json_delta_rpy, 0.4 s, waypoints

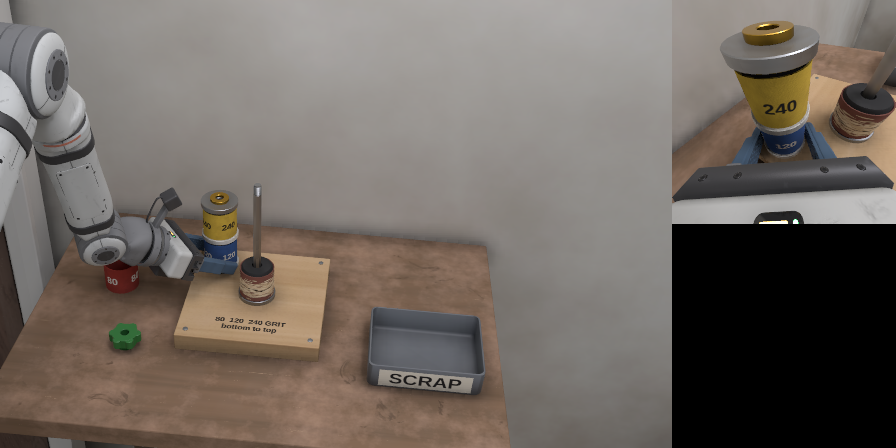R 670 -195 826, 52 -69 -50, -80 -60 0, 57. Camera -427 -406 1695, 81 2 -58, 6 -100 6

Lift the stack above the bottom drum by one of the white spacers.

{"arm": {"position": {"x": -0.2, "y": 0.1, "z": 0.0}, "rotation": {"roll": -0.1, "pitch": -0.1, "yaw": 0.0}, "grip": 0.67}}
